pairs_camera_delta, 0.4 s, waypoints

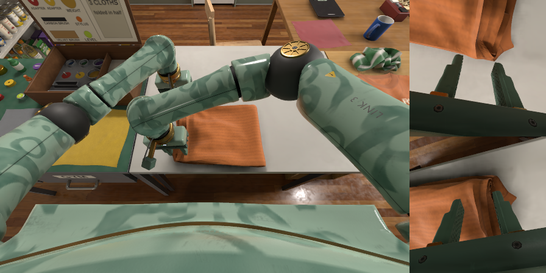R -88 48 539, 17 45 88, -98 6 17, 40. L -86 -138 634, 16 44 88, -99 5 15, 40. Base. Head 0 63. Camera 1344, 0 -45 -89

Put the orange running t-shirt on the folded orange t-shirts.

R: position x=+21 y=-21 z=-37 rotation rx=+0.1 ry=-5.9 rz=+2.9 grip=+3 | L: position x=+11 y=-19 z=-38 rotation rx=+0.1 ry=-5.8 rz=+2.9 grip=+3 | base forward=+0 left=+0 turn_left=+0.0
